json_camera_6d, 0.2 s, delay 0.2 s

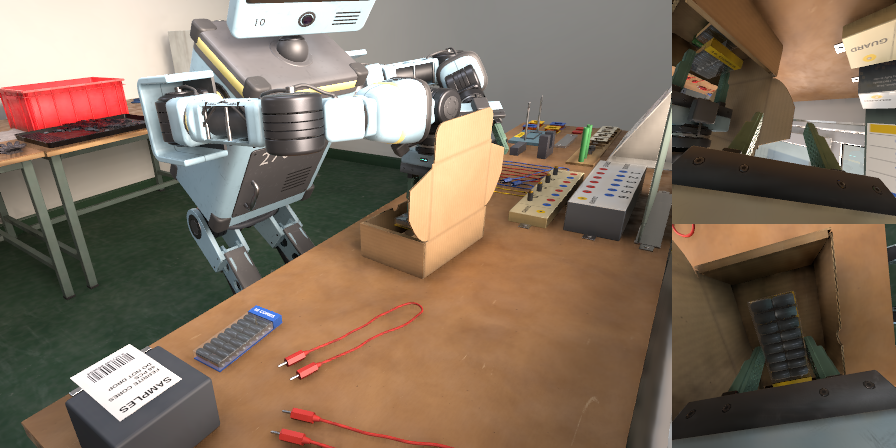R 184 -29 945, -4 95 31, -73 -24 64, 56. L 332 -163 996, 12 84 -52, 99 -9 8, 58. Base. Camera 445, -5 -91 -40
{"right": {"position": [0.184, -0.029, 0.945], "rotation": [-0.686, 0.199, -0.700, -0.726, -0.242, 0.643], "gripper": 0.056}, "left": {"position": [0.332, -0.163, 0.996], "rotation": [-0.017, 0.529, 0.848, 0.993, -0.094, 0.078], "gripper": 0.058}, "base": [0.000, 0.000, 0.000]}

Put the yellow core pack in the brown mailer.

{"right": {"position": [0.186, 0.012, 0.963], "rotation": [-0.682, 0.208, -0.701, -0.730, -0.234, 0.642], "gripper": 0.068}, "left": {"position": [0.332, -0.163, 0.996], "rotation": [-0.017, 0.530, 0.848, 0.993, -0.094, 0.078], "gripper": 0.058}, "base": [0.000, 0.000, 0.000]}
